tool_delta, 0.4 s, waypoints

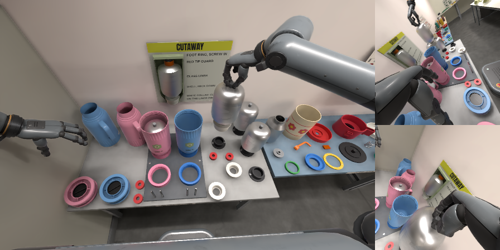R 159 363 466, -2 100 3, -66 -4 75, 6, tips 17 37 123, 25 59 125, 6 60 125, -13 42 57. L -427 491 281, 0 100 0, -90 0 -44, 96, tips 17 13 122, 29 -106 123, 6 -107 124, -18 -107 121. Base. Camera 869, 0 79 61, 100 0 0

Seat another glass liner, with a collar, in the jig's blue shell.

R559610409499499510494t503524490i499487495m500488495r500499500 L500501500500500500499t500500500i500500500m500500500r500499500 B500500500
